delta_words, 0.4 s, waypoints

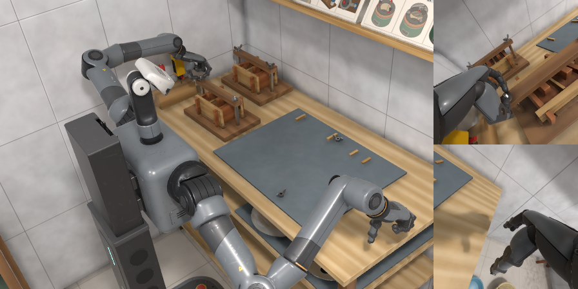R 350 1043 923, 0 100 0, 93 0 37, 90, tips 16 -8 123, 28 97 126, 6 101 125, -13 41 67. L -189 1012 1833, 8 99 -12, -88 1 -47, 8, tips 18 -28 107, 25 -62 110, 6 -44 65, -13 -42 58. Base. Camera 1163, -7 60 80, 99 12 0

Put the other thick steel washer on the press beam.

R right 0 open 1t500500500i500505499m500500500r500500500 L down 4 near 1 close 4t500499499i500504497m500500500r500501501 B500500500
